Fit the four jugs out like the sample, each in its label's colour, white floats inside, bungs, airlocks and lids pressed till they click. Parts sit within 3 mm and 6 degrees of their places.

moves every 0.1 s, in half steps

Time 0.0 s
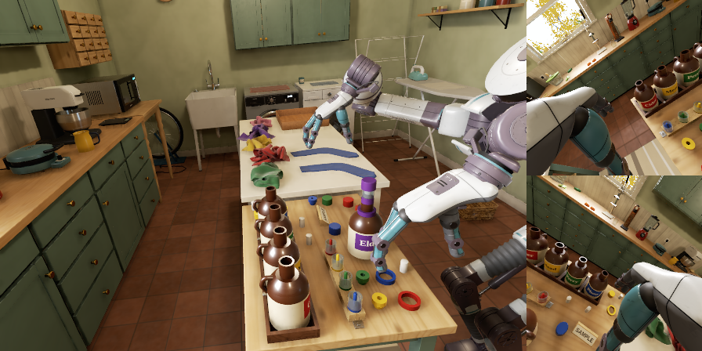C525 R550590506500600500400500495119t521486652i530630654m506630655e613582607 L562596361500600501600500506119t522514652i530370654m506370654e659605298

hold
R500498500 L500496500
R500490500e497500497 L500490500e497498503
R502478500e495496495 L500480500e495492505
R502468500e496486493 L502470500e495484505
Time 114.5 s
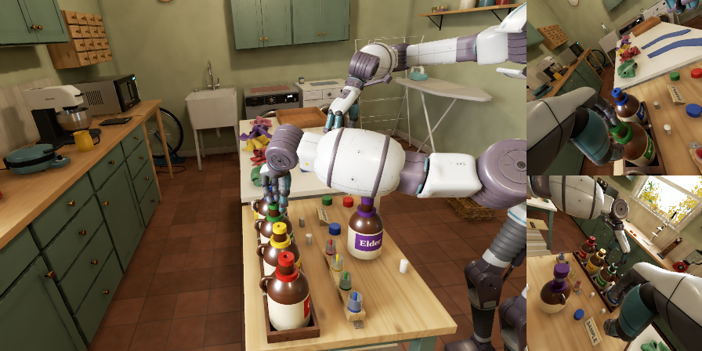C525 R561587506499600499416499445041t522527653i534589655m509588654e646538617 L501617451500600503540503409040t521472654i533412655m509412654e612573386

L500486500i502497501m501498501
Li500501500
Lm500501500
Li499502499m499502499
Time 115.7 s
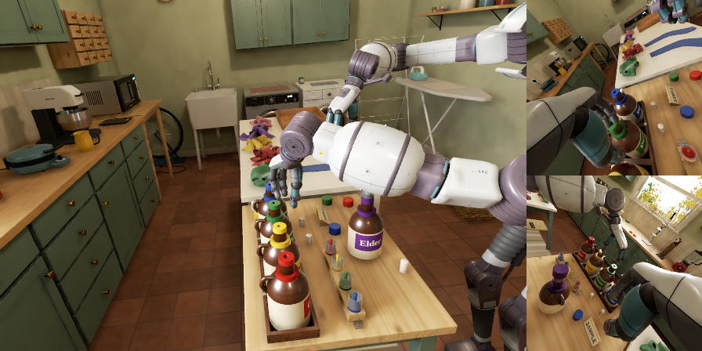C525 R560586506499600499416498445041t522527653i534589655m509588654e646538617 L510612447499600500549500413049t521477653i534407655m509408654e618578374

L587570459501470498500
L584576462501468498500
L580582465500468500500
L577586468500470500500
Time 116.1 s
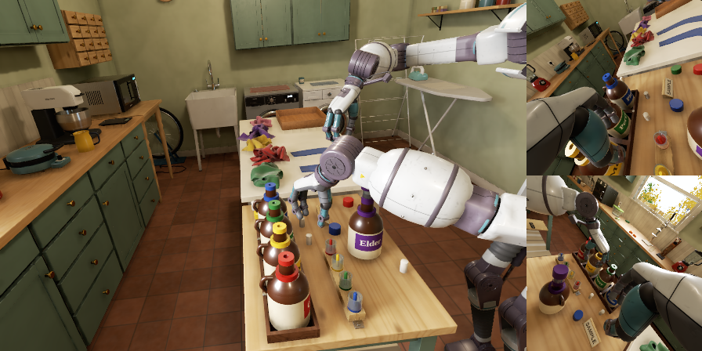C525 R560586506499600499417498445041t522527653i534589655m509588654e646538617 L526627439500600500567500425049t521477654i534407655m509407654e635591358

L573588469500472498500
L565586471501476498500
L550572476500482500500
L533554484500488500500
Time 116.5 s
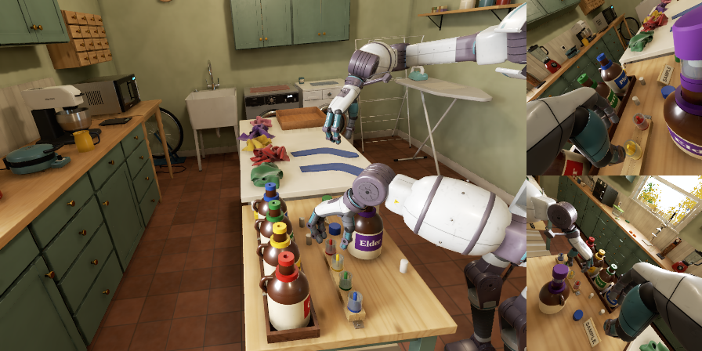C525 R560586506499600499416498445041t522527653i534589655m509588654e646538617 L540644433500600500578500438049t521477654i534407655m509407654e651601350

L517532492
L507520496500498498500
L502510500
L500506500
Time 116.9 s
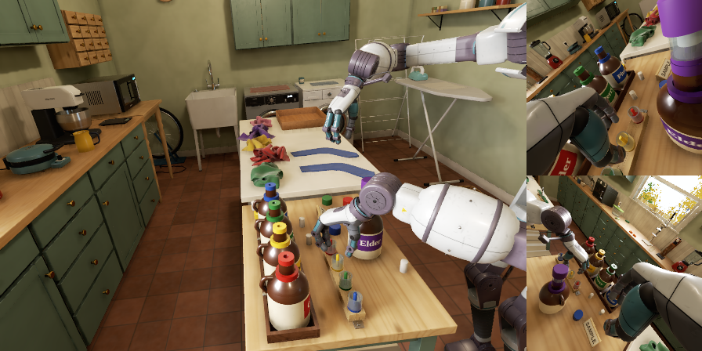C525 R560586506499600499416499445041t522527653i534589655m509588654e646538617 L542648432500600500580500440049t521477654i534407655m509407654e654603350

L500502502500500500500
hold
hold
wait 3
L502498500
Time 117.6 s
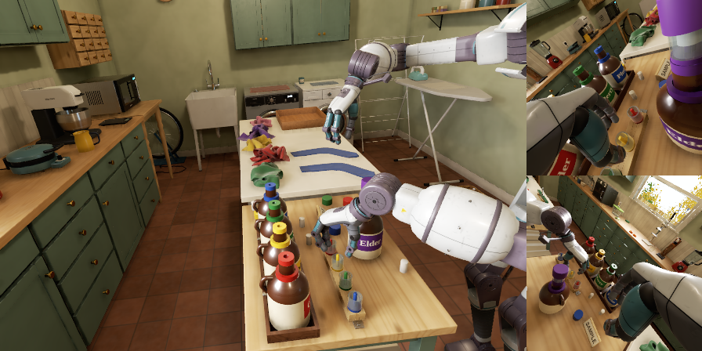C525 R560586506499600499416499445041t522527653i534589655m509588654e646538617 L542648432500600500580500440049t521477654i534407655m509407654e654603350

hold
hold
hold
L500522502t500497500i500502500m500502500
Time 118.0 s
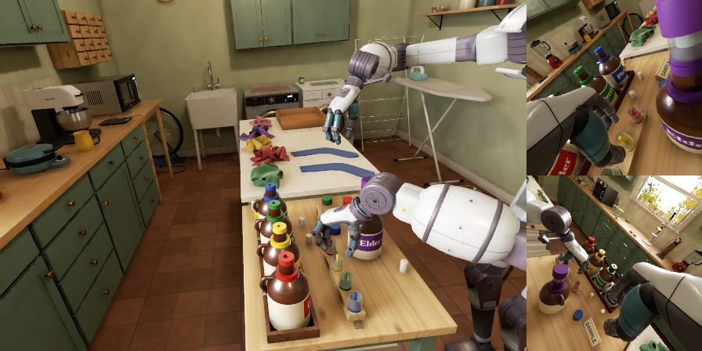C525 R560586506499600499416499445041t522527653i534589655m509588654e646538617 L542648432500600500580500440049t521477654i534407655m509407654e654603350

L502542501t500494500i500505500m500505500
L502556501i500505500
L500548498t500495500i500505500m500505500
L500536500t500495500i500506500m500505500
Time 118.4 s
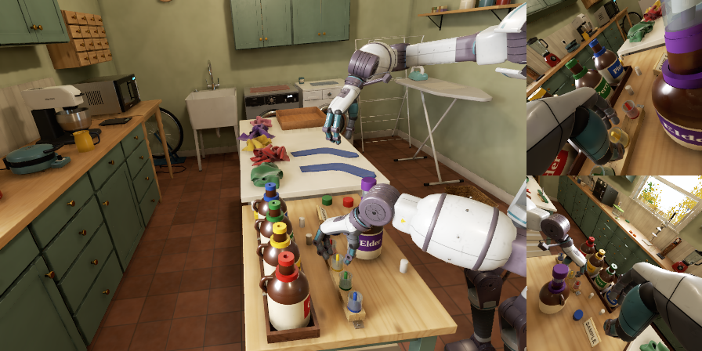C525 R560586506499600499416499445041t522527653i534589655m509588654e646538617 L542657432501600500580500440039t521471654i534412655m509412654e656606352

L502524500t500495500m500505500
L500510500t500495500i500506500m500505500
Lt500495500i500506500m500505500
Lt500500499i500501500m500505500
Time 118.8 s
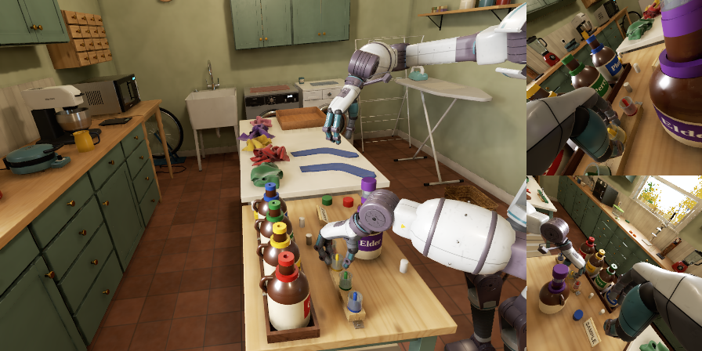C525 R560586506499600499416499445041t522527653i534589655m509588654e646538617 L543660432500600500580500440029t521468654i534418655m509418655e656606352

Lt500498499i500502499m500501499
Lt501485497i499507498m500505498
Lt502473493i498513497m499510496
hold
Li498513496m499511496
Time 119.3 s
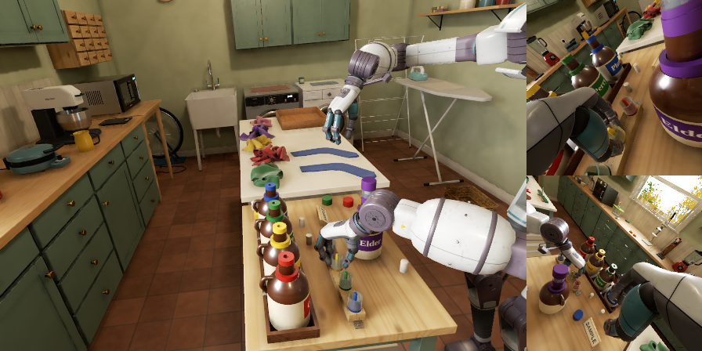C525 R560586506499600499416499445041t522527653i534589655m509588654e646538617 L543660432500600500580500440026t521465653i534419655m508419654e656607352

Lm500511496
hold
hold
L500476500
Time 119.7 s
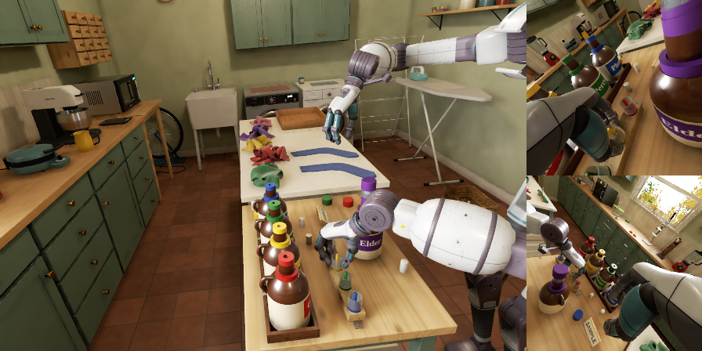C525 R560586506499600499416499445041t522527653i534589655m509588654e646538617 L543660432500600500580500440025t521466653i534420655m509420654e656607352

L500450500
L496416499t503474492i498514496
L491400498t503472491m499512495
L479390497t503470490i498515495m499513495e462458486
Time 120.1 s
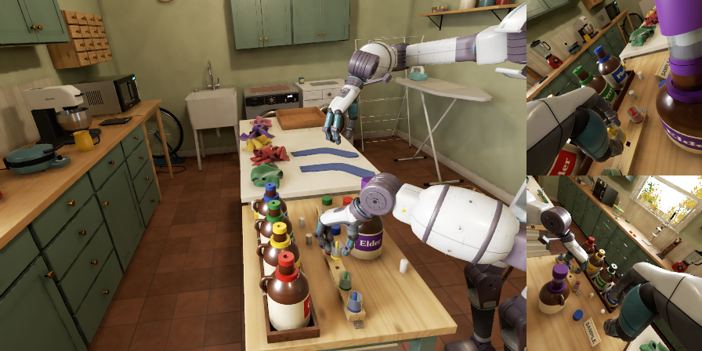C525 R560586506499600499416499445041t522527653i534589655m509588654e646538617 L542646432500600500580500440025t521465653i534419655m509420654e653603350

L466390495t503468488i498517494m499514494
L453398492t504466488i498518494m500515494
L443402493
L432410491
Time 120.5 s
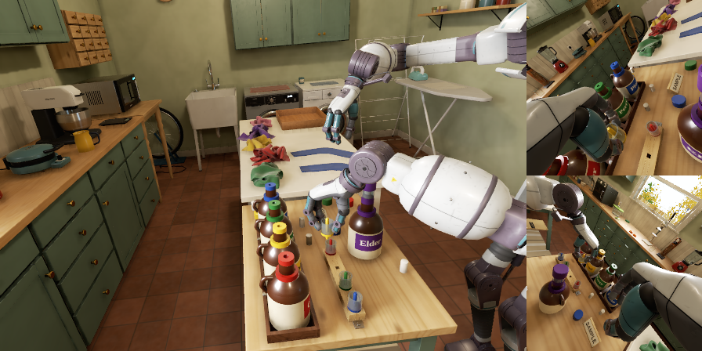C525 R560586506499600499416499445041t522527653i534589655m509588654e646538617 L533624431500600500580500440025t521465653i535420655m509419654e643593350

L424414489
L415422487
L409430488
L407446487
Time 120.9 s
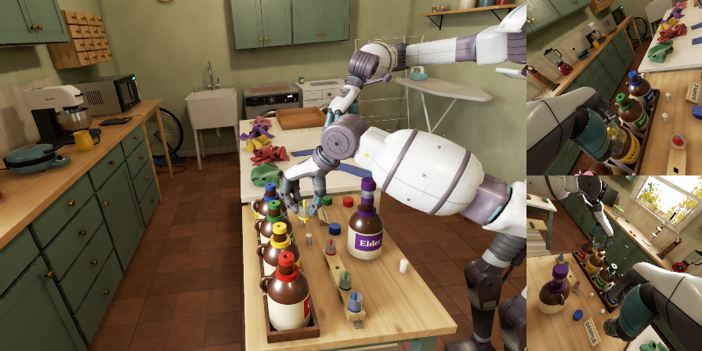C525 R560586506499600499416499445041t522527653i534589655m509588654e646538617 L516608429501600500580500440025t521465653i535420655m509419654e630583357

L411464488
L430490489
L453508492
L476516495
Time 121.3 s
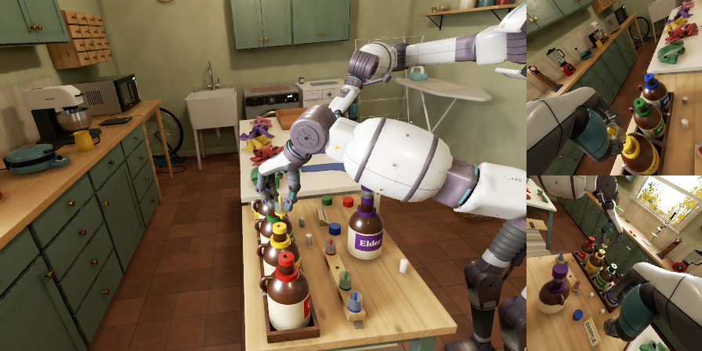C525 R560586506499600499416499445041t522527653i534589655m509588654e646538617 L502604427501600500580499440025t521465653i535420655m509419654e621576365

L491514498
Lt503473491i497515496m499513495
L502506500t503476493i497513497m499511496
Li497513496
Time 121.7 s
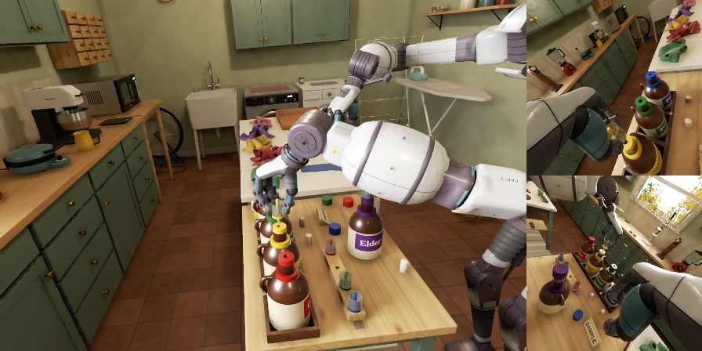C525 R560586506499600499416499445041t522527653i534589655m509588654e646538617 L501606426500600500580500440025t521465653i534419655m509419654e621576366

hold
hold
hold
L500506498500500502500
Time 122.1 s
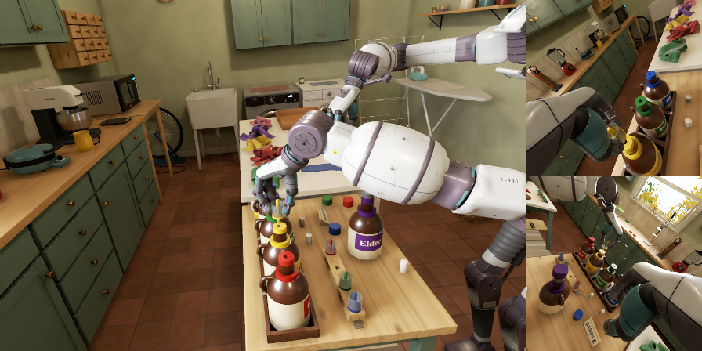C525 R560586506499600499416499445041t522527653i534589655m509588654e646538617 L501606427500600500580500440025t522465653i534419655m508420654e621577366

L500514498
L501516498
L500512500
L500510500
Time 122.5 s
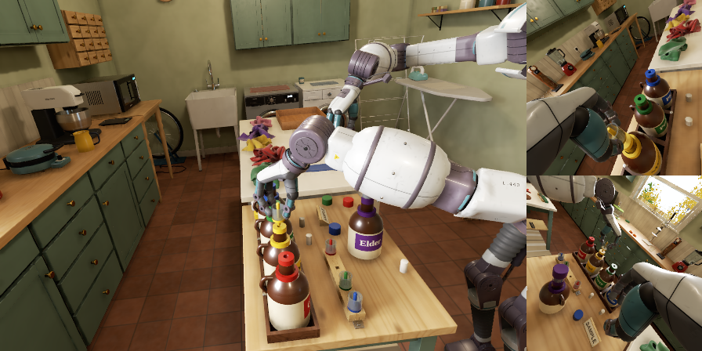C525 R560586506499600499416499445041t522527653i534589655m509588654e646538617 L501609426499600500580501440025t522465653i534419655m508420654e622578365

L500512502
L500512500
L500508500
L500506500
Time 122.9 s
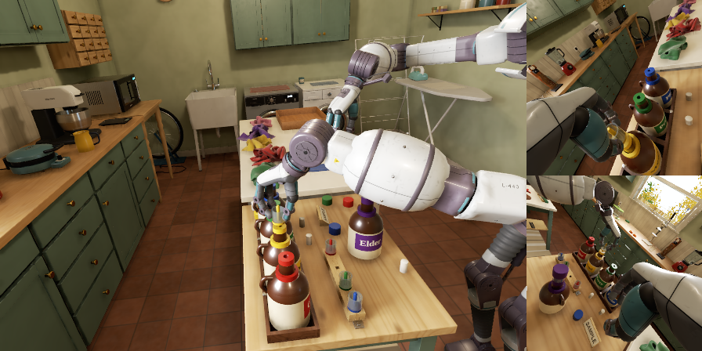C525 R560586506499600499416499445041t522527653i534589655m509588654e646538617 L501611426499600500580501440025t522465653i534419655m508420654e622579366

hold
hold
hold
L500510500
L500520500
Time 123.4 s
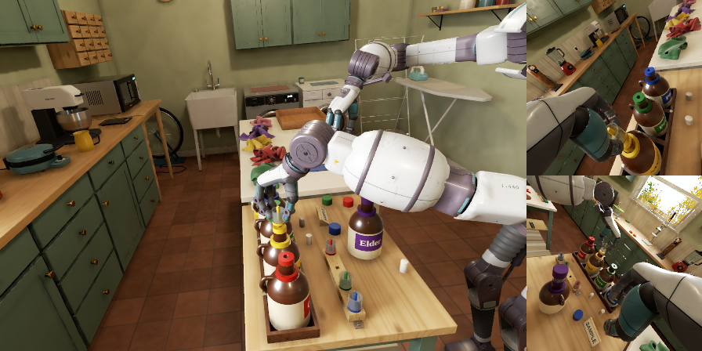C525 R560586506499600499416499445041t522527653i534589655m509588654e646538617 L501612426499600500580501440025t522465653i534419655m508420654e622579366

L500530500
L500528500
L500532500t502474492i498514496m500511496
L500540500t503471490i498516495m500512495
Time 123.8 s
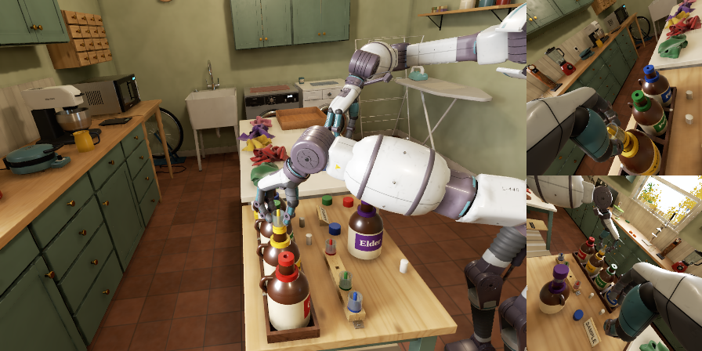C525 R561586506499600499416498445041t522527653i534589655m509588654e646537617 L501615426499600501580502440025t522465653i534420655m508420654e623580367

L500540500t503468489i498517495m500514495
Lt504466488m500515495
hold
Lm499514495
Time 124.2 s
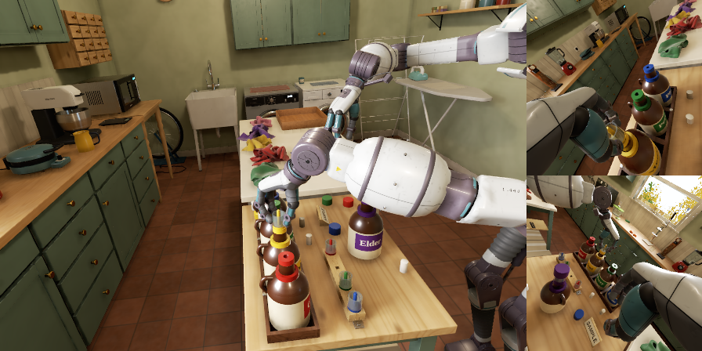C525 R561586506499600499416499445041t522527653i534589655m509588654e646538617 L501615426498600501580502440024t521465653i535421654m509420653e623581367

hold
L500526500
L498510499
L498500499
L498496500
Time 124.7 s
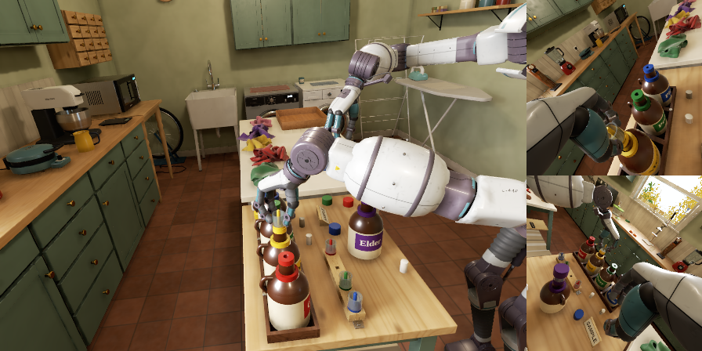C525 R561586506499600499416499445041t522527653i534589655m509588654e646538617 L501615426499600501580501440024t521465653i535421654m508420653e623581366

L500496500
L500496500
hold
hold
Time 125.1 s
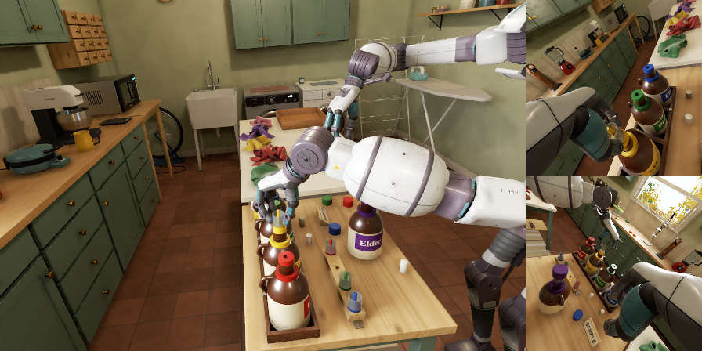C525 R560585506499600499416498445041t522527653i534589655m509588654e646538617 L501615426499600500580501440024t521465653i535420655m508420653e623581366

hold
L500500500t502474492i497512496m500511496
Lt501491498i499504499m500504499
L500502500t500501500i500499500m500499500
hold
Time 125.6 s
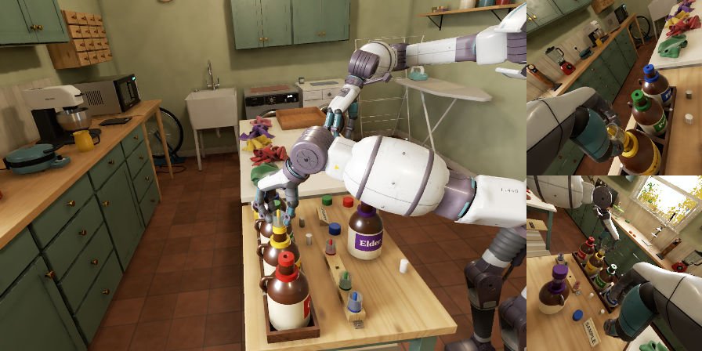C525 R560585506499600499416498445041t522527653i534589655m509588654e646537617 L501615426499600500580501440029t521468654i535419655m508419654e623580366

Li500499500m500499500
L502500500t500500499i500499500m500499500
L502482500t500502500i500497500m500497500
L502458500t500506500i500493500m500492500e493480489
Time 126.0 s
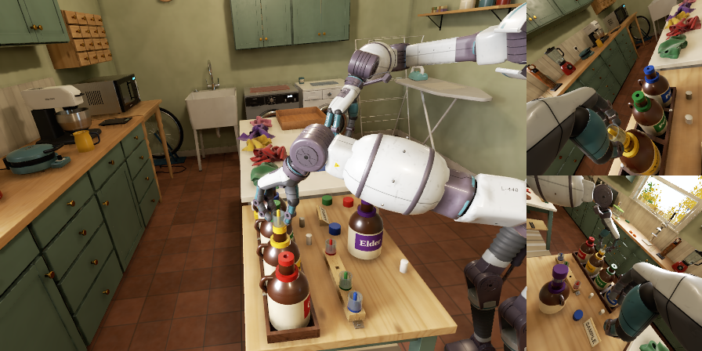C525 R560586506499600499416499445041t522527653i534589655m509588654e646538617 L501612426499600500580501440032t521469653i535417655m508417654e623580366

L504434499t500509500i499490499m500488500e491470486
L511426495i499491500
L529434493i499495500m501495501
L548456487t500501500m501500500
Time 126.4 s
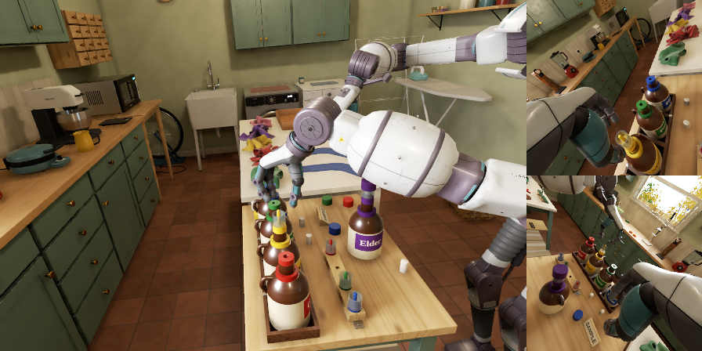C525 R560586506499600499416498445041t522527653i534589655m509588654e646537617 L504598425499600500580501440050t521477653i534407655m509406654e622575362

L573488479m501501500
L588508472m500501500
L594532470
L590550473
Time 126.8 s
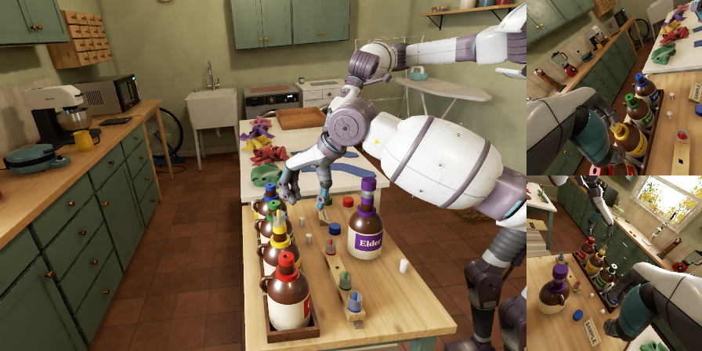C525 R560586506499600499417498445041t522527653i534589655m509588654e646538617 L522600420499600500580501440049t521477653i534407655m509407654e633580350

L583570477
L575580479
L565590481
L556596483e563532469
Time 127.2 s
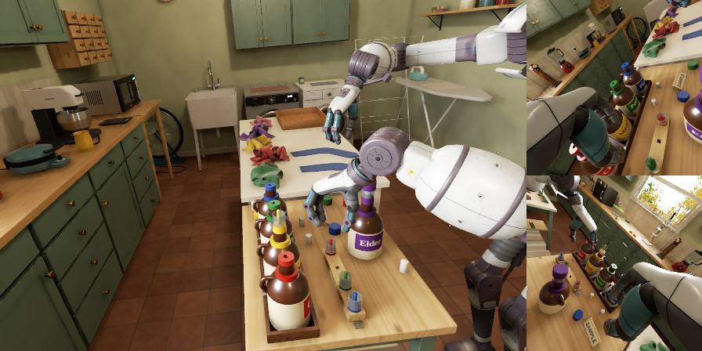C525 R560586506499600499416498445041t522527653i534589655m509588654e646538617 L536617416499600500580501440049t521477653i534407655m509407654e648589341

L546602487
L537604490
L527604494500500498500
L517596494
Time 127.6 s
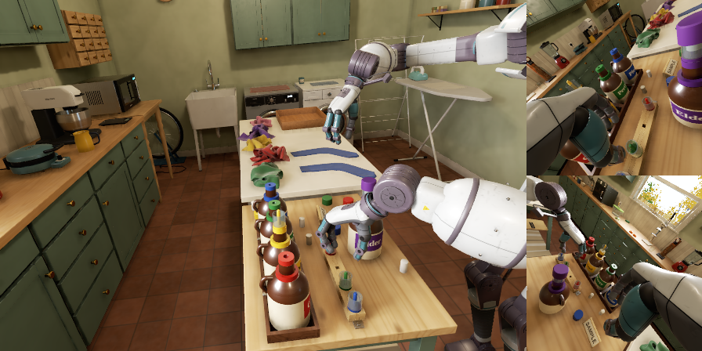C525 R560586506499600499416498445041t522527653i534589655m509588654e646538617 L543640414500600500580500440049t521477653i534407655m509407654e659597338

L510576498
L504554499
L500530500
L500516500
